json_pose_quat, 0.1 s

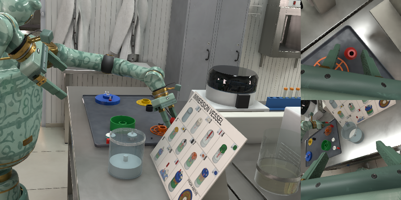R 419 -226 1241, 48 59 -66, 44 -80 -40, 110. L 635 322 955, 51 -18 -84, -35 -94 -1, 48. Base. Camera 900 -1082 1522, -24 92 -31, 96 28 9
{"right": {"position": [0.419, -0.226, 1.241], "rotation": [0.274, -0.897, -0.150, -0.312], "gripper": 0.110}, "left": {"position": [0.635, 0.322, 0.955], "rotation": [0.044, 0.944, -0.172, 0.277], "gripper": 0.048}, "base": [0.000, 0.000, 0.000]}

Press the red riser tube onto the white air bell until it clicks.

{"left": {"position": [0.635, 0.322, 0.954], "rotation": [0.043, 0.944, -0.172, 0.277]}}
